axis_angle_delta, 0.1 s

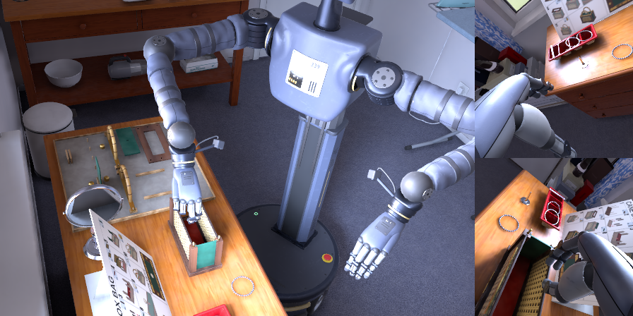R 600 -30 165, 5 2 -100, 61 79 5, 22, tips 15 28 124, 24 65 125, 7 65 126, -10 40 65, -22 40 59. L 461 419 224, 0 0 -100, -99 17 0, 96, tips 15 12 123, 21 -106 124, 4 -106 125, -13 -107 122, -28 -104 102. Base. Camera 1311 552 1202, -63 -40 -67, -60 79 9

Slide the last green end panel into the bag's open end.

right position: -1.3 -5.2 0.5; rotation: 0.03 0.06 -1.00 11.0; gripper: 2.2; thumb: 0.0 0.0 0.0; middle: 0.0 0.0 0.0; ring: 0.0 0.1 0.0; little: 0.0 0.0 0.0
left position: 0.0 0.0 0.0
base: 0.0 0.0 0.0
